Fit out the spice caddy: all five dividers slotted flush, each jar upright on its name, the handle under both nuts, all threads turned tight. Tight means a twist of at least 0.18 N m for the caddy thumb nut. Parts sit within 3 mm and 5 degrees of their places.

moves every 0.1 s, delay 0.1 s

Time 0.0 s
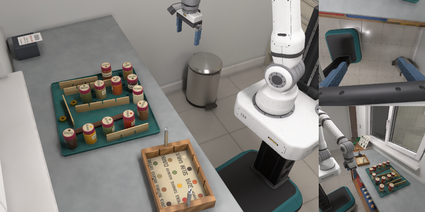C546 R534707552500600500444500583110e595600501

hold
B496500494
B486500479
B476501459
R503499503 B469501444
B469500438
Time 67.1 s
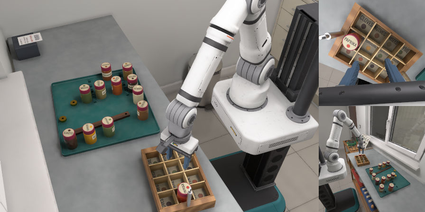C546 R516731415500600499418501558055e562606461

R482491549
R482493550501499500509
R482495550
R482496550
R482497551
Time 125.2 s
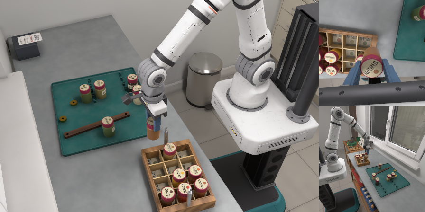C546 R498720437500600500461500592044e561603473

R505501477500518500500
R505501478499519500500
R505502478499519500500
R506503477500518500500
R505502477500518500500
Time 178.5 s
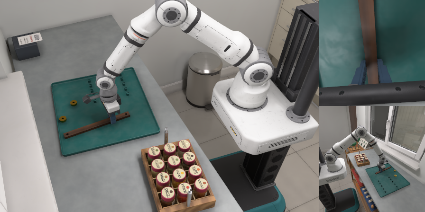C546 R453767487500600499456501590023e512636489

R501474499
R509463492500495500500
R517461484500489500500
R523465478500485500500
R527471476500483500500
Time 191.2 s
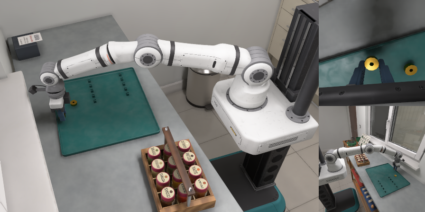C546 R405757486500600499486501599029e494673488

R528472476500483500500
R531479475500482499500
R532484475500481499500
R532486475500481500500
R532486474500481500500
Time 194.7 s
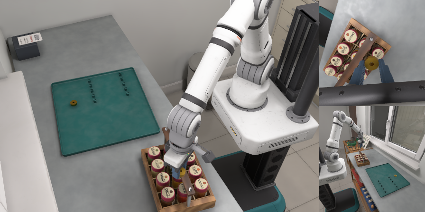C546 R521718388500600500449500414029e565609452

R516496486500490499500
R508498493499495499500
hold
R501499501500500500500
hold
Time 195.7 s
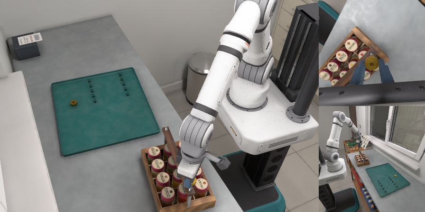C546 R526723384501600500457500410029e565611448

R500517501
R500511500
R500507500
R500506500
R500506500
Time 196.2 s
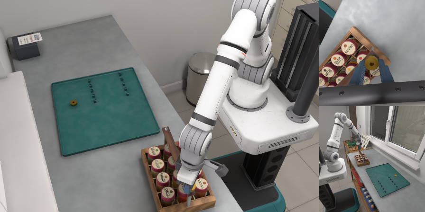C546 R526730384500600500457500410029e564613445

R500505500
R501503500
hold
hold
R501503500500500500510
R501503500500500500509
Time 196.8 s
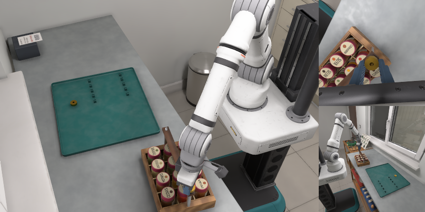C546 R525731384500600500457500410029e563613445

hold
hold
R501499500
R503498499
R504498498500500500480
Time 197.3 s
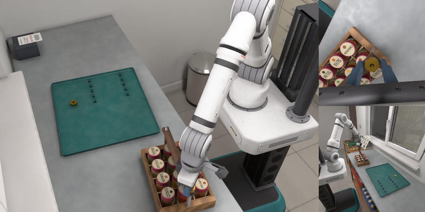C546 R526731383500600500457500410038e564613444

hold
hold
hold
R500499500500507500500
R500499500500519500500
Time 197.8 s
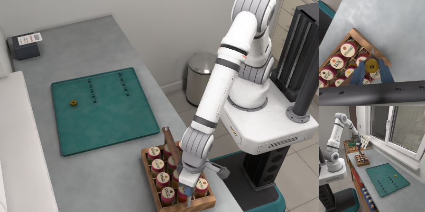C546 R527731383500600500453500412029e564613444

R500499500500533500500
R500499501500545500500
R501499501500552500500
R501499501500554500500
R501499501500555500500
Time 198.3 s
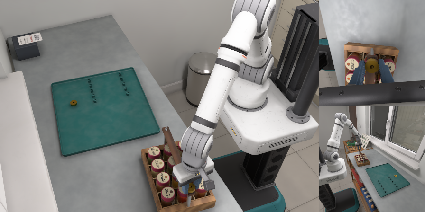C546 R527731383500600500403500474029e564613444

R501499501500555500500
R501499501500555500500
R501499501500555500500
R501499501500555500500
R501499501500555500500
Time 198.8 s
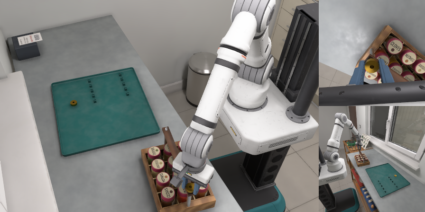C546 R526731383500600500421501562029e564613444

R502499501500555500500
R502499501500555500500
R502499500500555500500
R502499500500556500500
R502499500500556500500
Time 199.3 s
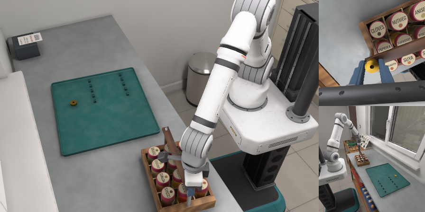C546 R526731383500600500523500597029e564613444

R502499500500555500500
R502499500500555500500
R502499500500555500500
R502499500500555500500
R501499499500555500500
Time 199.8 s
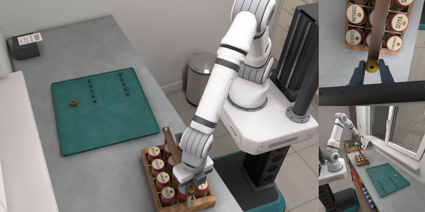C546 R526731383500600500595500530029e564613444

R501499499500549500500
R501499499500539500500
R501499499500526500500
R501499499500512500500
hold
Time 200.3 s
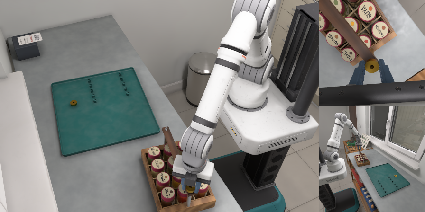C546 R527731383500600500595500469029e564613444

hold
R501499499500500500510
R501499500500500500509
hold
hold
R500500500500497500500
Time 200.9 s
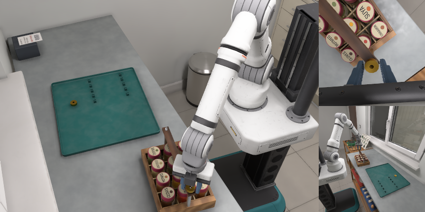C546 R527731383500600500595500469038e564613444

R499500500500485500500
R500500500500471500500
R500500500500458500500
R500500500500449500500
R500500500500445500500
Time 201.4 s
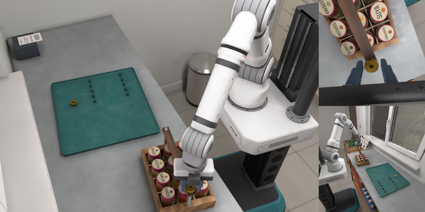C546 R527731383500600500598500518038e564613444

R500500500500444499500
R500499500500445499500
R500500500500445500500
R500500501500444500500
R500500500500444500500
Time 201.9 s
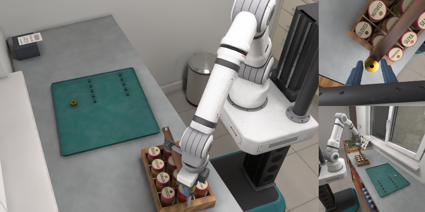C546 R527731383500600500535500594038e564613444

R500499500500444500500
R500500500500444500500
R500500500500444500500
R500500500500445500500
R500500500500445500500
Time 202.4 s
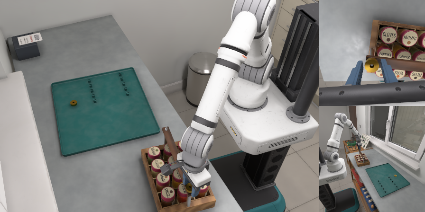C546 R527731383500600500436500577038e564613444

R500500500500444500500
R500500500500444500500
R500499500500444500500
R500499501500444500500
R500500501500445500500
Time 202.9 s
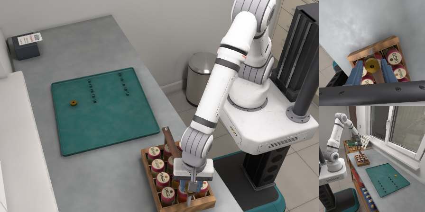C546 R527731383500600499401500483038e564613445

R500500500500445500500
R500500500500444500500
R501500500500444500500
R501500500500446500500
R500500500500453500500
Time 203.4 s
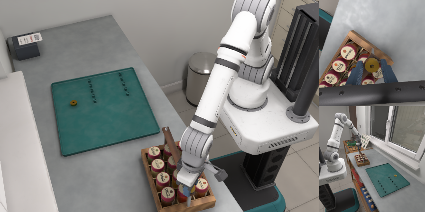C546 R527731383501600500455500411038e564613444

R500500500500464500500
R500499500500480500500
R500499500500493500500
hold
R500500500500500500480
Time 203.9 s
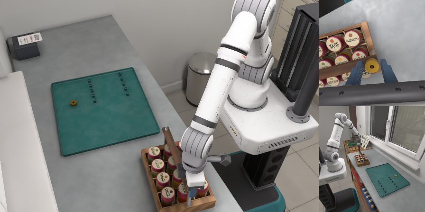C546 R527731383501600500509500400038e564613444

hold
hold
hold
hold
hold
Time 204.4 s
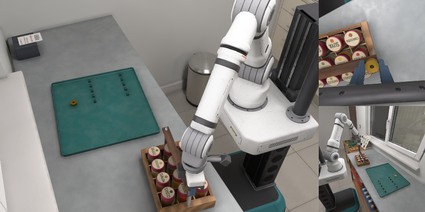C546 R527731383501600500509500400027e564613444

R500500500500503500500
R500500500500514500500
R500500500500527500500
R500500501500541500500
R500500501500551500500
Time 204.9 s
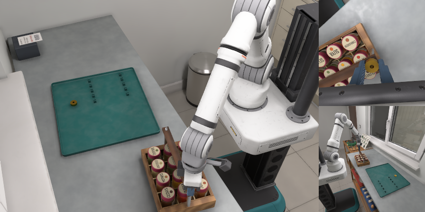C546 R527731383501600500471500404027e564613444

R500500501500555500500
R500500501500556500500
R500500501500556500500
R500500501500556500500
R500500501501556500500
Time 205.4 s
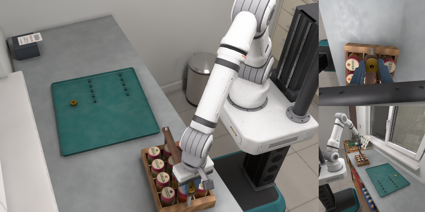C546 R526731383501600499403500477027e564613444

R501500501501556500500
R501500501500555500500
R501500501500555500500
R501500501500556500500
R501500501500556500500
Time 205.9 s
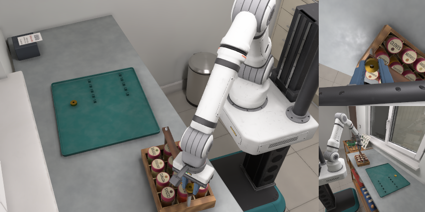C546 R526731383500600499431501572027e564613444

R501500501500556500500
R501500501500556500500
R501500501500556500500
R501500501500556500500
R501500501500556500500
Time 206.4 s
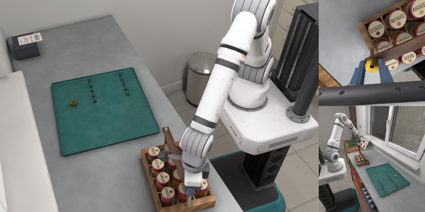C546 R526731383500600500528500596027e564613444

R501500500500555500500
R501500500500555500500
R501500500500556500500
R501500500500556500500
R501500500500554500500
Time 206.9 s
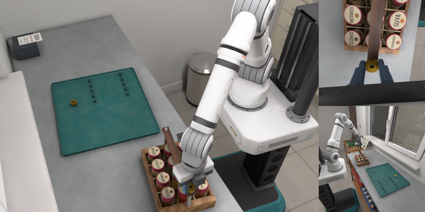C546 R526731383500600500597500524027e564613444

R501500500500546500500
R501500500500536500500
R501500500500520500500
R501500500500507500500
hold
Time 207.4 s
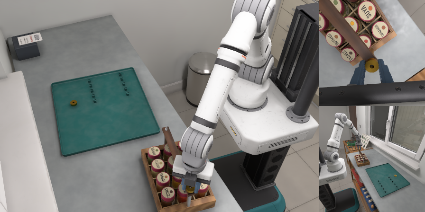C546 R526731383500600500596500471027e564613444

hold
R501500500500499500511
hold
hold
hold
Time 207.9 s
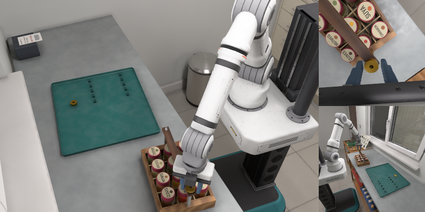C546 R527731383500600500596500471038e564613444

R499500500500498500500
R500500500500487500500
R500500500500473500500
R500499500500459500500
R500499500500449500500
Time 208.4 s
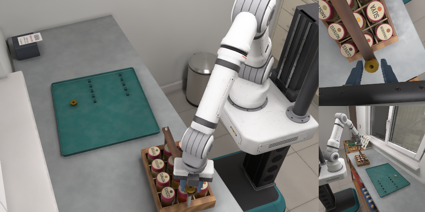C546 R527731383500600500600500508038e564613444

R500500500500445500500
R500500500500445500500
R500500500500445499500
R500500501500444499500
R500500501500444500500
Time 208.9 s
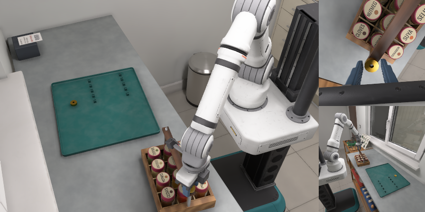C546 R527731383501600500553500585038e564613444

R500499500500444500500
R500499500500444500500
R500500500500444500500
R500500500500445500500
R500500500500445500500
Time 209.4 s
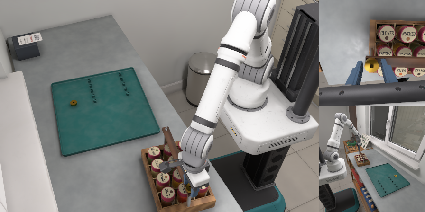C546 R527731383500600500444500583038e564613444

R500500500500444500500
R500500500500444500500
R500500500500444500500
R500500500500444500500
R500500500500444500500
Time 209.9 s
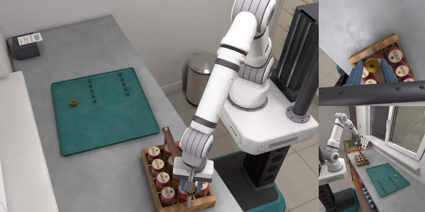C546 R527731383501600500400501493038e564613444

R500500500500445500500
R500500500500445500500
R500500500500444500500
R500499500500444500500
R500499500500444500500
